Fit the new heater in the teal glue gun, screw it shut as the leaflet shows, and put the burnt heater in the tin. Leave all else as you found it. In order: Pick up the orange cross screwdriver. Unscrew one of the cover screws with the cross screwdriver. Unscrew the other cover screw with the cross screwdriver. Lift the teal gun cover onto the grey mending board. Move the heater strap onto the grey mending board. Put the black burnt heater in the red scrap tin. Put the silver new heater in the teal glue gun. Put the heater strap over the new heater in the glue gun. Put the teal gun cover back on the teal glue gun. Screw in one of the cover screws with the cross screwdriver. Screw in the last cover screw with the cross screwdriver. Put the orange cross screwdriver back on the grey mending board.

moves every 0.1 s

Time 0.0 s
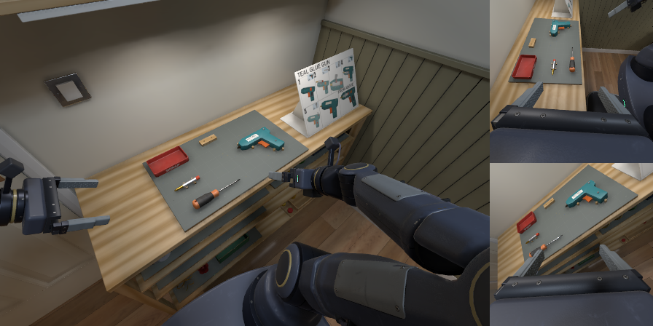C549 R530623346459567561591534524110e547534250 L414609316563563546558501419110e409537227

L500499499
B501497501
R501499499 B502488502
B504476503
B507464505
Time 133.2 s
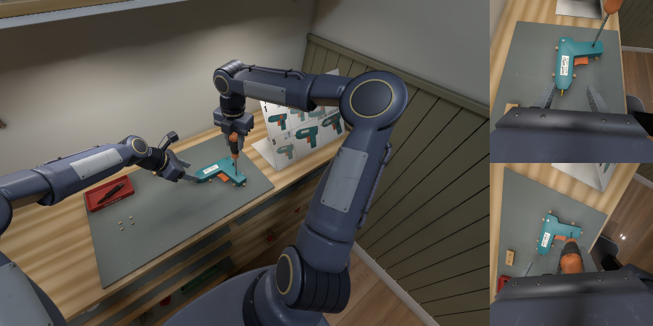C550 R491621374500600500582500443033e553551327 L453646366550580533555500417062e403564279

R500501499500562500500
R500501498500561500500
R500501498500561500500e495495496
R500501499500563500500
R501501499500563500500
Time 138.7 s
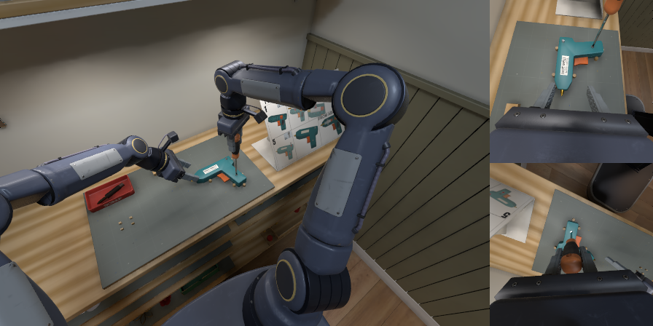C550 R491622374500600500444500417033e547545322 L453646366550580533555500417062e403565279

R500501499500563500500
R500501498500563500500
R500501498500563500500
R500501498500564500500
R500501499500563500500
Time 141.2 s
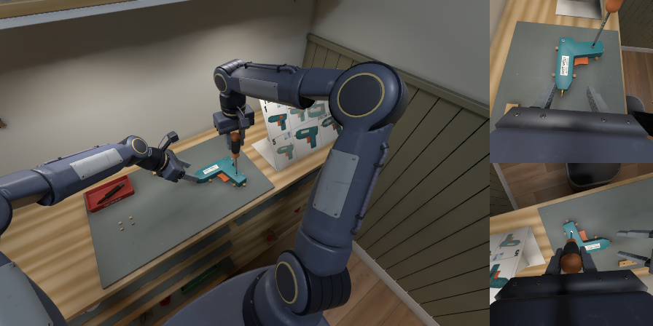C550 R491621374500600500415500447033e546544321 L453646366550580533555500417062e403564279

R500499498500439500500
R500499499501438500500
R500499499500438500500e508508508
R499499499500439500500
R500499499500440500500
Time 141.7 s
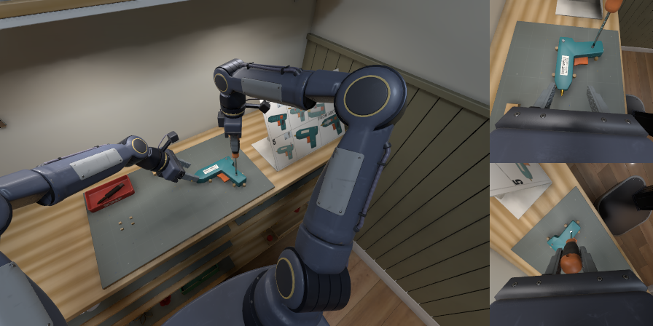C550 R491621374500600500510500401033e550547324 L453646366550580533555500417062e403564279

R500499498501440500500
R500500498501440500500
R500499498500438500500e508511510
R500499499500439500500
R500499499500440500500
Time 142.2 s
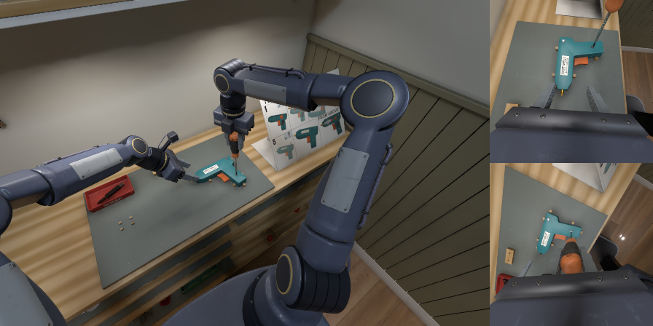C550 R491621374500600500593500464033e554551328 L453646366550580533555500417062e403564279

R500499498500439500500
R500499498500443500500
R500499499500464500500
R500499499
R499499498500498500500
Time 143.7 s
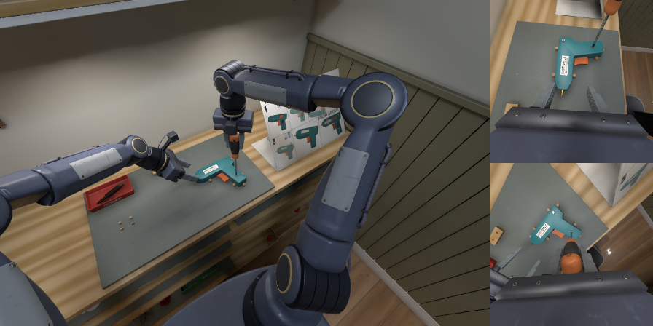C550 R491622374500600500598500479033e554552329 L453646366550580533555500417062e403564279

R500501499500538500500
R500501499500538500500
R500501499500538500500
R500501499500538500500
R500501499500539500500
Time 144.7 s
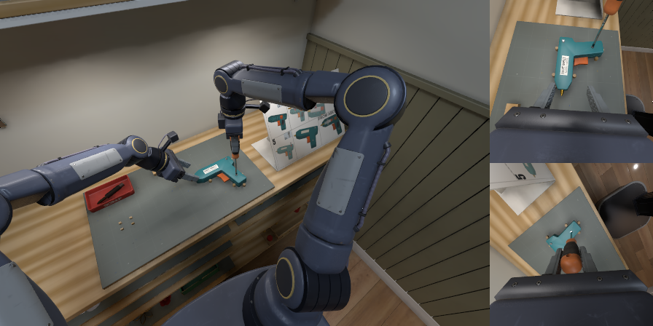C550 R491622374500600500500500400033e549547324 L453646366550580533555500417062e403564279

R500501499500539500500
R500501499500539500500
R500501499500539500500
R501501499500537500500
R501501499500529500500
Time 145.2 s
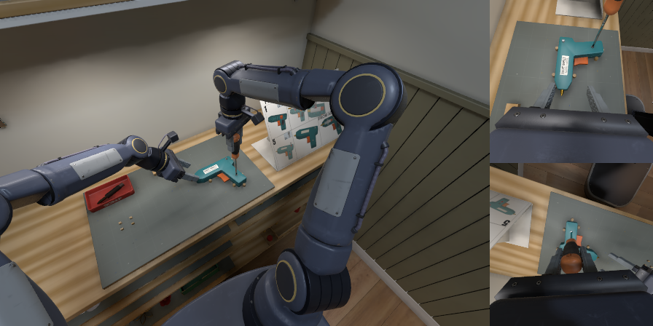C550 R491622374500600500439500421033e547545322 L453646366550580533555500417062e403564279

R500499499500500500500
hold
hold
hold
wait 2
R500499499500504500500
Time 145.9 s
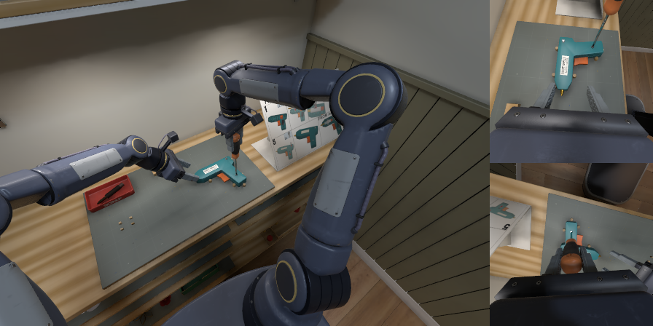C550 R491622374500600500439500421033e547545322 L453646366550580533555500417062e403564279

R500497499500506500500
R500492499500502500500
R499487499501492500500
R496483505501472500500
R493483513500454500500
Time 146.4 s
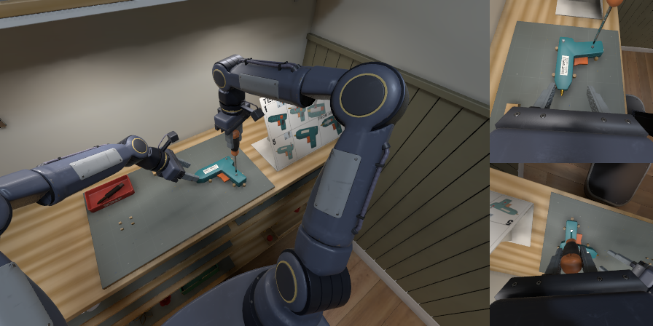C550 R490617375500600501449501414033e547545322 L453646366550580533555500417062e403564279

R490489518500445500500
R488496521500444500500
R487499522500442500500e492522528
R487500522501442500500e491523527
R488500521501444500500
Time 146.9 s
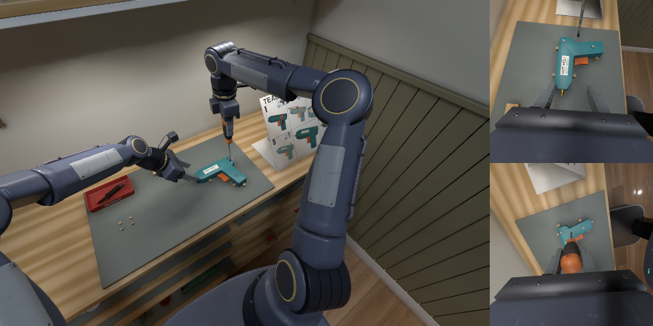C550 R484615386500600500547500412033e543554334 L453646366550580533556500417062e403564279

R488500520501443500500
R491502516500444500500
R494504510500443500500
R497506504501443500500
R499507500501447500500e504512509
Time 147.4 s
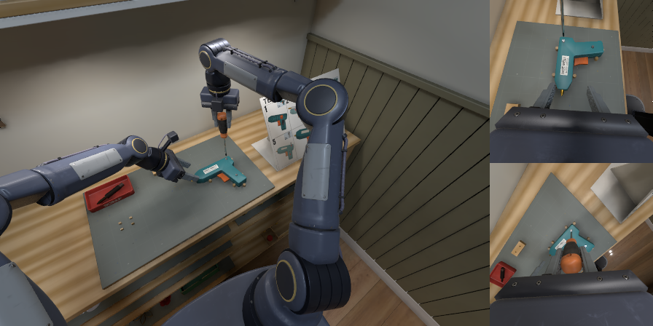C550 R480617394500600500600500495033e539562342 L453646366550580533555500417062e403564279

R500504499500467500500
R500501499500487500500
hold
hold
R500502498
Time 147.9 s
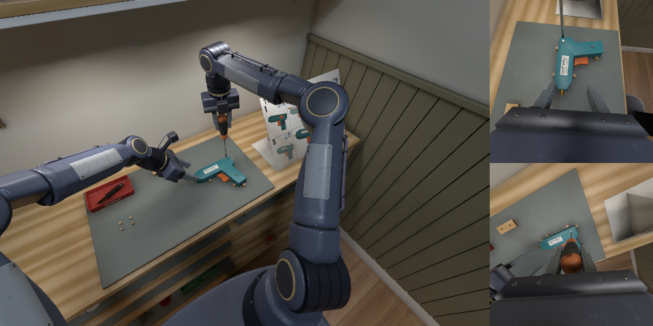C550 R480618394500600500597500525033e540564343 L453646366550580533555500417062e403564279

R501505499
R501505499
R500504499
R500504499
R500503499500504500500
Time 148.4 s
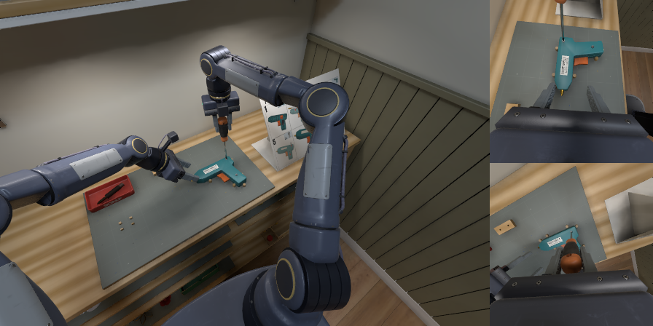C550 R480621394500600500597500525033e540565344 L453646366550580533555500417062e403564279

R500502499500525500500
R500502499500548500500
R500502499500559500500
R500502499500561500500
R500502499500562500500e495495496
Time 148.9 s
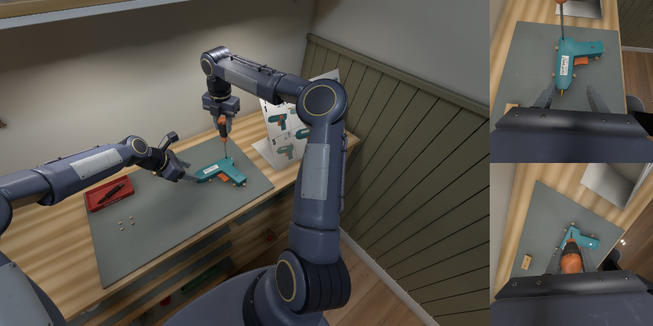C550 R480621394500600500586500450033e539562341 L453646366550580533555500417062e403564279

R500502499500563500500
R500502499500562500500
R500502499500563500500
R500502499500562500500
R500502499500562500500e494496497
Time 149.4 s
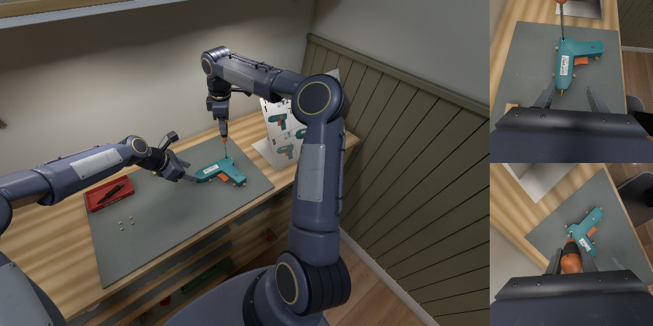C550 R480621394499600500492500400033e536558338 L453646366550580533555500417062e403564279

R500502499500562500500
R501502499500563500500
R501502499500563500500
R500502499500563499500
R500502499500561499500
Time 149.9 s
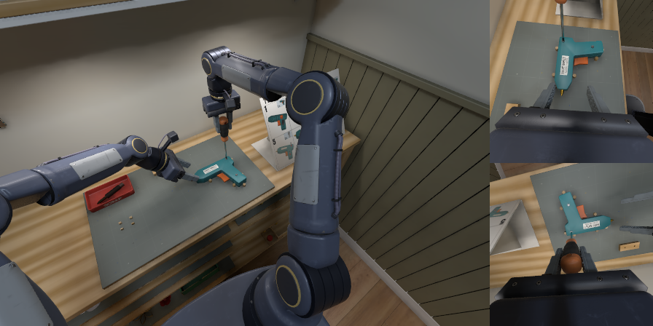C550 R480621394499600500407499463033e532554335 L453646366550580533555500417062e403564279

R501502498500562500500e494496497
R501502498500563500500
R500502498500563500500
R500502498500563499500
R500502498500563499500
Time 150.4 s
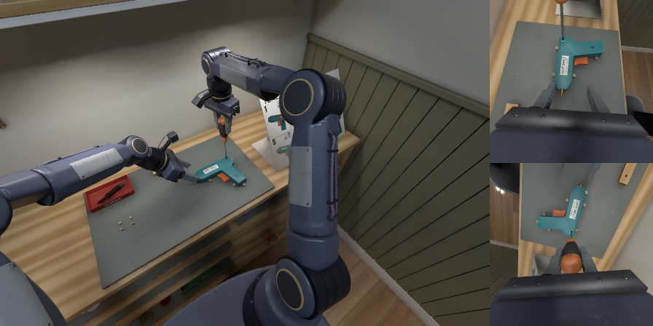C550 R480621394500600500426500567033e528552332 L453646366550580533555500417062e403564279

R500502498500563500500
R500501498500557500500e493499498
R500499499500535500500
R500497499500506500500
R500496499500475500500
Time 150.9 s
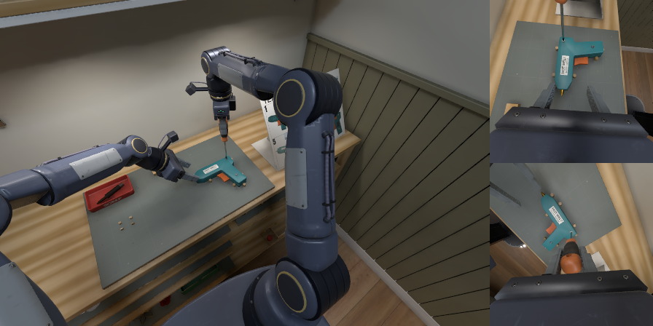C550 R480621394500600500489500599033e526550331 L453646366550580533555500417062e403564279

R500496498500452500500
R501498499500441500500
R501499499500439500500
R500499499500439500500
R500499499500439500500
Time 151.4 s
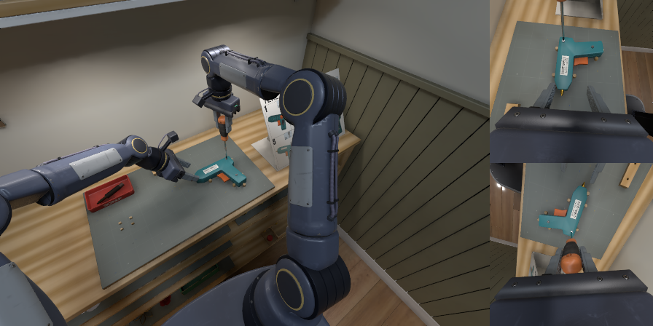C550 R480620394500600500411500545033e529552333 L453646366550580533555500417062e403564279

R500499499500440500500
R500499499501439500500e508507508
R500499499501440500500
R500499499500440500500
R500499499500438499500
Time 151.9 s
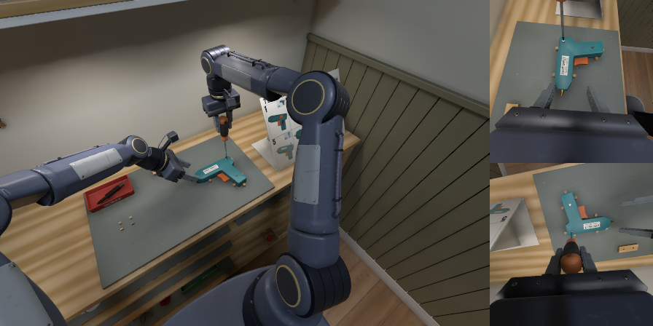C550 R480620394500600500419500441033e533555336 L453646366550580533555500417062e403564279

R499499499500439500500
R500499498500438500500
R500499499500440500500e507510508
R500499498501438500500
R500499499501439500500
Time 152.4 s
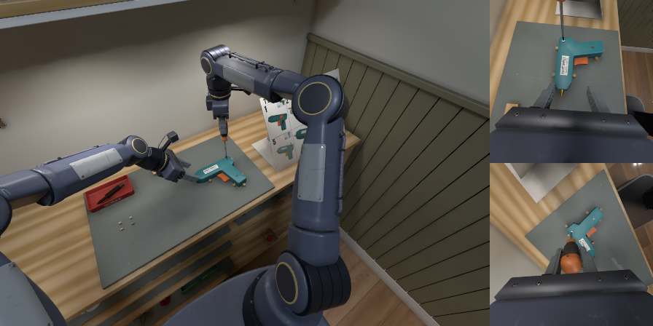C550 R480620394500600500516500401033e537559339 L453646366550580533555500417062e403564279

R499499498500438500500
R499499499500439500500
R500499499500440500500
R500499498500440500500e505511508
R500499498501439500500
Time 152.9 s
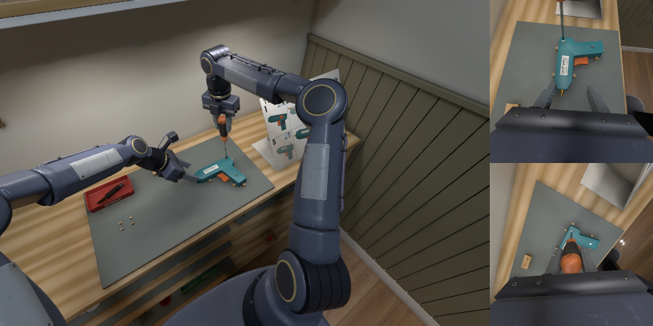C550 R480620394500600500595500470033e539563342 L453646366550580533555500417062e403564279

R500500498501442500500
R500502498500463500500
R500504499500491500500
R500503499500523500500
R500502499500547500500
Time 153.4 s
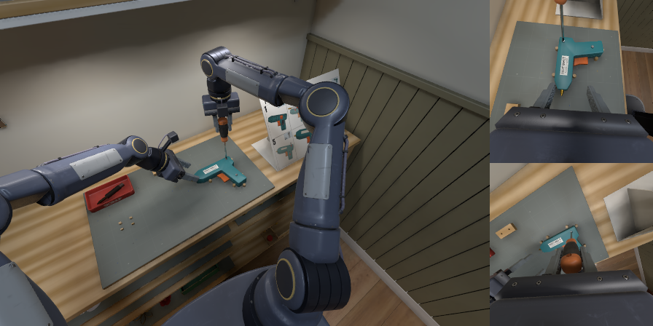C550 R480621394500600500599500512033e540564343 L453646366550580533555500417062e403564279

R500502499500560500500e495496497
R500502499500563500500
R500502499500563500500
R500502499500563500500
R500502499500563500500
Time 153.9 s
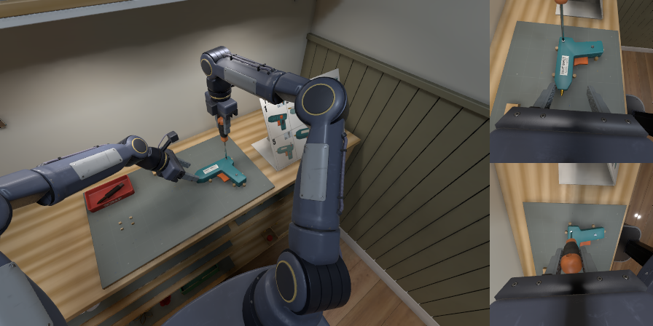C550 R480621394500600500556500417033e538560340 L453646366550580533555500417062e403564279

R500502500500563500500
R500502500500563500500e494496497
R501502499500563500500
R501502499500563500500
R501502499500563500500
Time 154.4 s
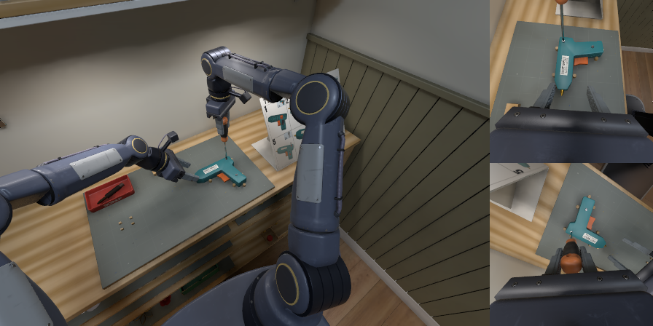C550 R480621394499600500450500413033e535557337 L453646366550580533555500417062e403564279

R500502499500563500500
R500502499500564500500
R500502499500563499500e493497497
R501502499500562500500
R501502499500563500500
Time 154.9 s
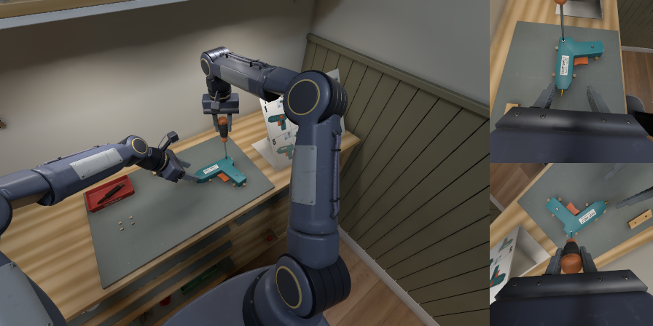C550 R480621394500600500400500506033e531554335 L453646366550580533555500417062e403564279

R501502498500564500500
R500502498500563499500
R500502498500562500500
R500502498500563500500
R500502499500558500500
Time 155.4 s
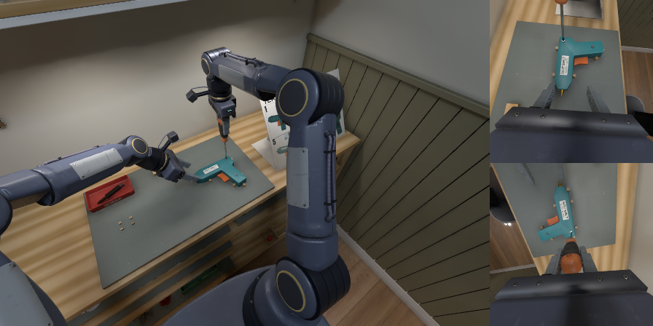C550 R480621394500600500462499593033e527550331 L453646366550580533555500417062e403564279

R500502499500539500500e495501500
R500502499500516500500
hold
hold
hold
R501499499500498500500
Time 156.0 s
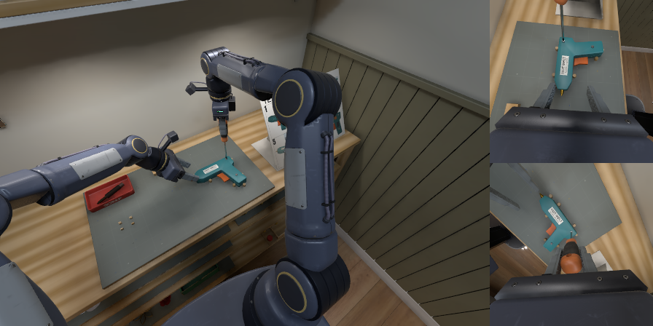C550 R480621394500600500495500600033e526550331 L453646366550580533555500417062e403564279

R501496499500491500500
R501496499500471500500
R500496498500452500500
R500498499500442500500
R500499499500440500500
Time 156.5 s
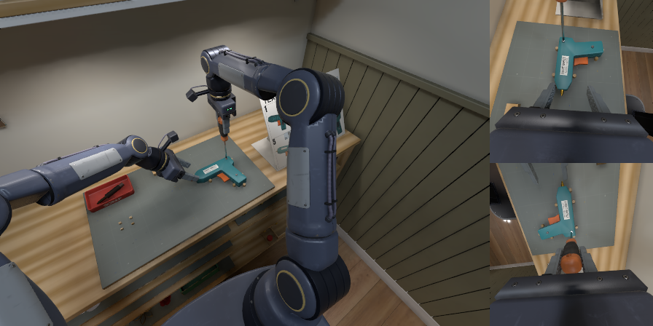C550 R480620394500600500439500579033e528551332 L453646366550580533555500417062e403564279

R500500499500440500500
R501499499500439500500
R500499499500439500500e508507508
R500499499501440500500
R500499499501439500500
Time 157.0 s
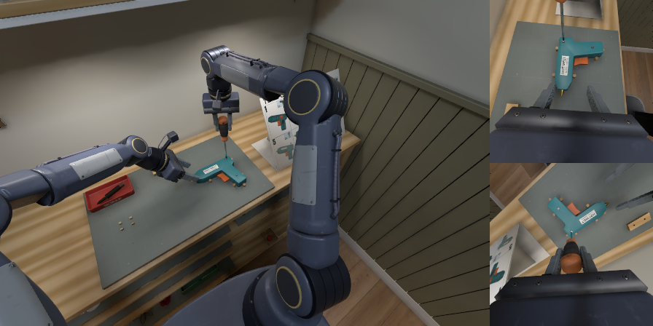C550 R480621394500600500402500481033e532554335 L453646366550580533555500417062e403564279

R500499499500440500500
R500499499500439499500
R500499499500439500500e506510508
R499499499500438500500
R500499499500439500500
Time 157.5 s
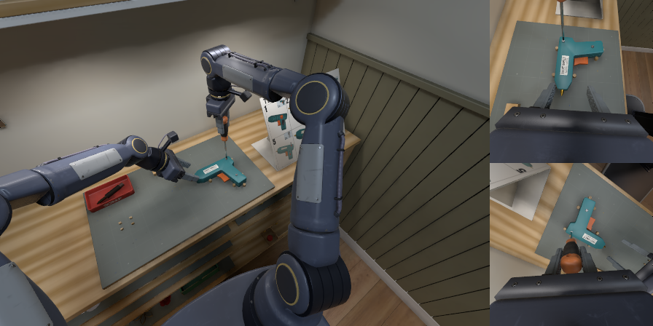C550 R480620394500600500474500403033e535557338 L453646366550580533555500417062e403564279

R499499499501440500500
R499499498501439500500
R500499498500439500500e506510508
R500499498500439500500
R500499499500439500500
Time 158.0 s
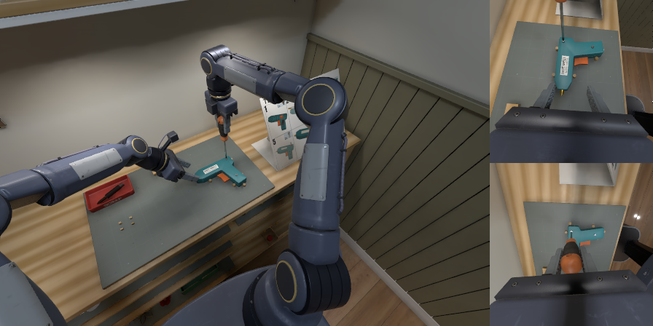C550 R480620394500600500574500432033e538561341 L453646366550580533555500417062e403564279

R500499498500439500500
R500499498500439500500
R500499498501442500500e504510507
R500502499501463500500
R500504499500490500500
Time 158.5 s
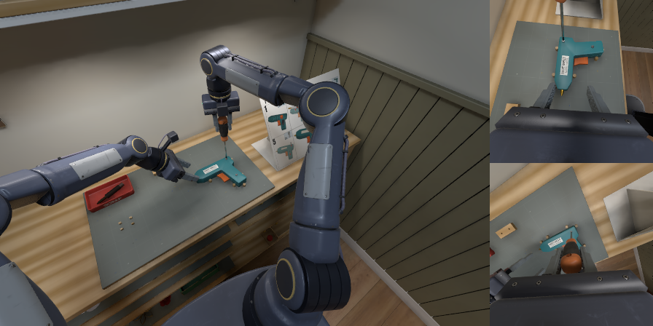C550 R480621394500600500597500523033e541565343 L453646366550580533555500417062e403564279

R500503499500522500500
R500503499500548500500
R500502499500560500500
R500502499500561500500
R500502499500563500500
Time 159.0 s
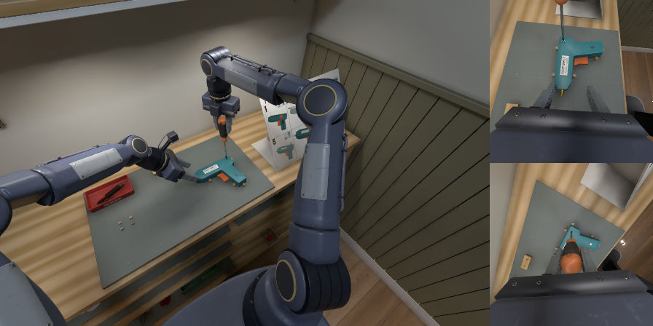C550 R480621394500600500587500450033e539562341 L453646366550580533555500417062e403564279

R500502499500563500500e494495497
R500502499500564500500
R500502499500564500500
R500502499500564500500
R500502499500563500500
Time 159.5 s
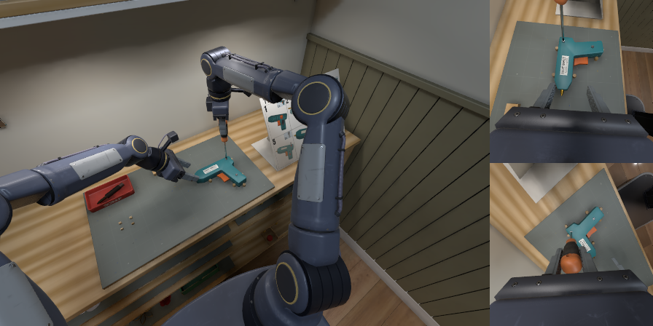C550 R480621394500600500493500400033e536558338 L453646366550580533555500417062e403564279

R501502499500564500500e494496497
R501502499500563500500
R501502499500563500500
R500502499500563500500
R500502499500563500500
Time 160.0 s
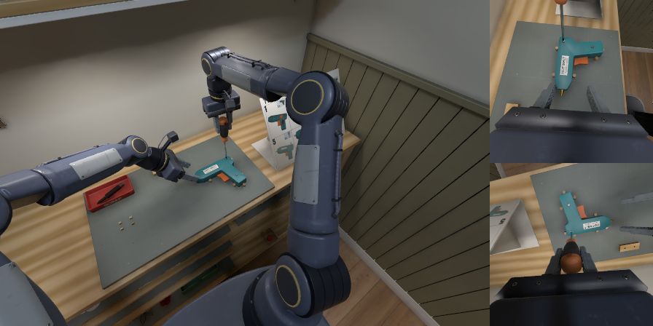C550 R480621394499600500407499463033e532554336 L453646366550580533555500417062e403564279

R500502499500563500500
R501502499500563500500e493496497
R500502498500563500500
R501502498500562500500
R500502498500563499500
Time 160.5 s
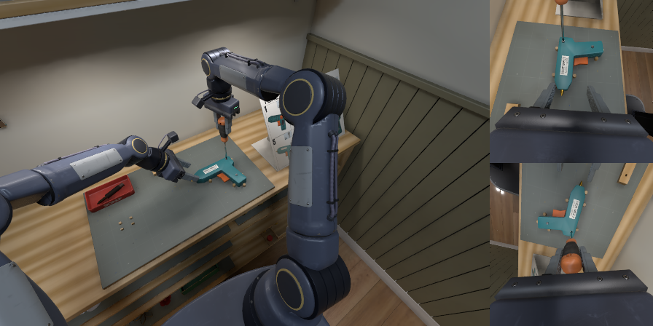C550 R480622394499600500426499567033e529552332 L453646366550580533555500417062e403564279

R500502499500563500500
R500501499500559500500
R500499498500535500500
R500496498500507500500
R501496499500475500500e505504505
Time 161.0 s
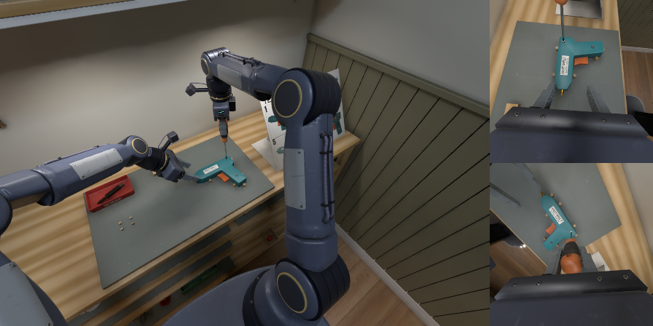C550 R480621394500600500489500599033e525550330 L453646366550580533555500417062e403564279

R501497499500452500500e508506508
R501499499500441500500
R500499499500439500500
R500499499500439500500
R500499499500439500500
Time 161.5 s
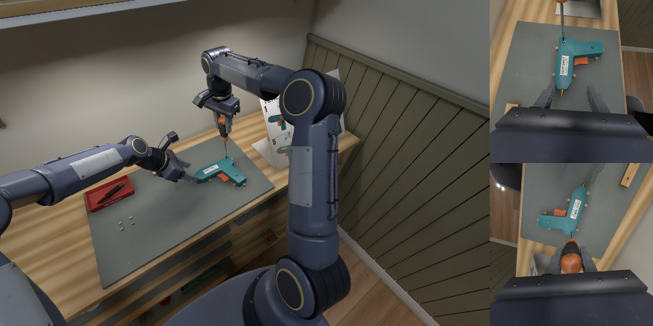C550 R480621394500600500411500545033e529552333 L453646366550580533555500417062e403564279

R500499499500440500500
R500499499501439500500e507508508
R500499499501439500500
R500499499500439500500
R499498499500439499500
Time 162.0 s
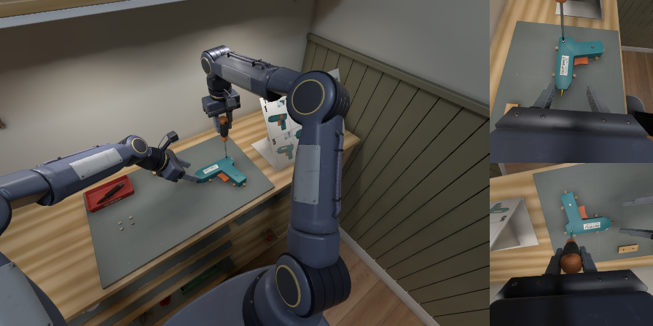C550 R480621394500600500420500440033e533555336 L453646366550580533555500417062e403564279

R499499499500440500500
R500499499500440500500
R501499499500440500500e507509508
R500499498501440500500
R499499498501440500500
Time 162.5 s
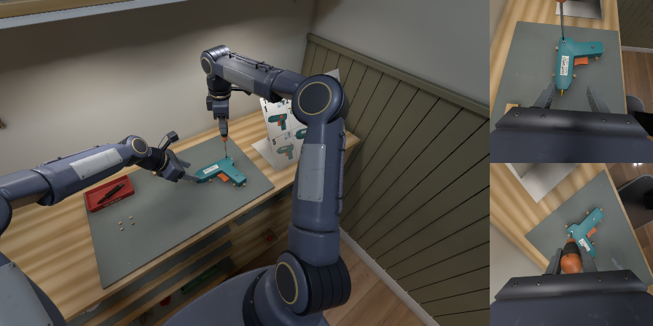C550 R480621394500600500516500401033e537559339 L453646366550580533555500417062e403564279

R499499498500439500500
R500499499500439500500
R500499499500438500500e505511508
R500499498501438500500
R500499498501440500500
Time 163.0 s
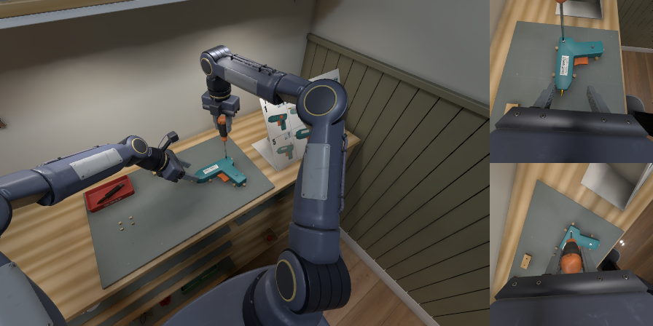C550 R480621394500600500596500471033e539563342 L453646366550580533555500417062e403564279

R500499499500444500500
R500499499500464500500
R500499499500485500500
hold
hold
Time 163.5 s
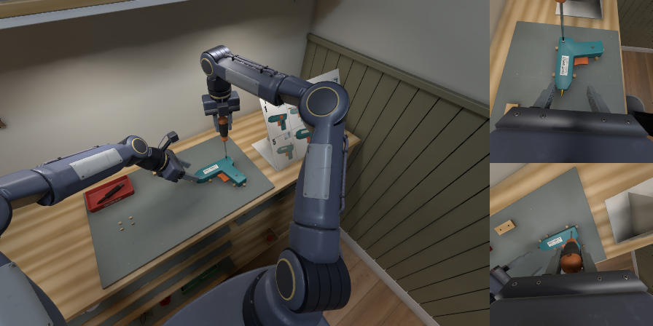C550 R480621394500600500597500525033e540564343 L453646366550580533555500417062e403564279

R500502498
R500504498500504500500
R500503499500525500500
R500503499500547500500e496498499
R500502499500558500500
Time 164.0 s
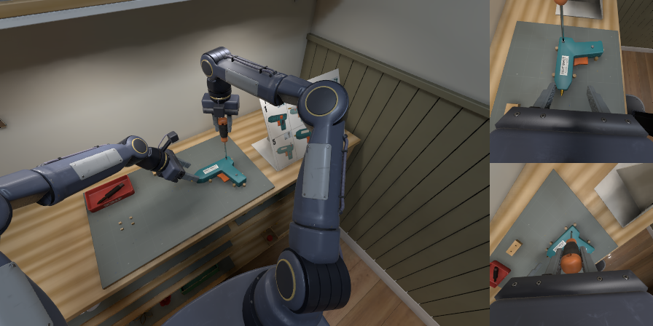C550 R480621394500600500598500481033e540563343 L453646366550580533555500417062e403564279

R500502499500561500500
R500502499500563500500
R500502499500563500500
R500502499500562500500e494496497
R500502499500562500500
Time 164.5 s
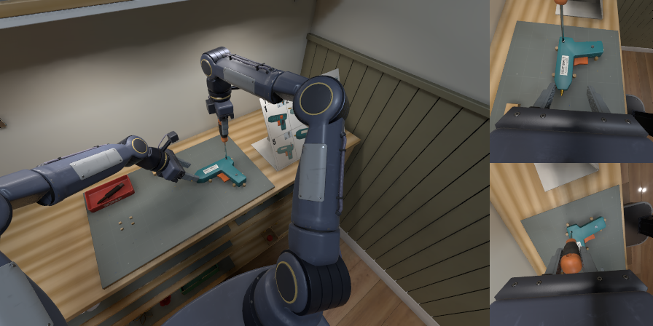C550 R480621394500600500526500403033e537559340 L453646366550580533555500417062e403564279

R500502500500562500500
R500502500500563500500
R500502499500563500500
R501502499500563500500e495495496
R501502499500563500500
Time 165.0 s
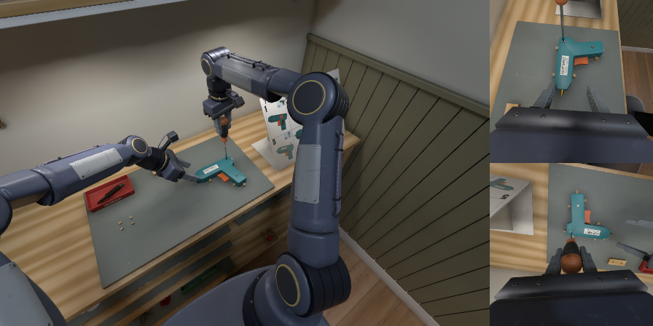C550 R480622394500600500424500435033e534556337 L453646366550580533555500417062e403564279

R501502499500562500500
R500502498500563499500
R500502498500563499500
R500502498500562500500
R501502499500561500500e494497497
